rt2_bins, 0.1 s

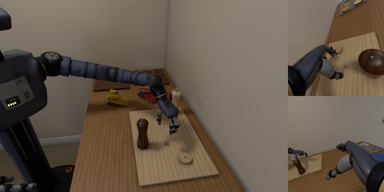R 573 -229 1171, 20 81 -56, 93 2 36, 96, tips 15 -12 123, 21 106 124, 4 106 125, -13 107 122, -28 104 102. L 695 312 979, 1 -5 -100, -93 36 -3, 70, tips 15 -4 125, 24 -89 126, 7 -89 125, -10 -40 66, -22 -39 59. Base. Camera 929 -285 1537, -43 74 -52, 86 50 -1

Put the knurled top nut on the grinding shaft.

0 128 128 128 128 128 128 0 128 128 128 128 128 128 128 128 128 128 128 128 128 128 128 131 127 118 132 129 116 66 128 128 128 128 128 128 128 128 128 128 128 128 128 128 128 128 128 128
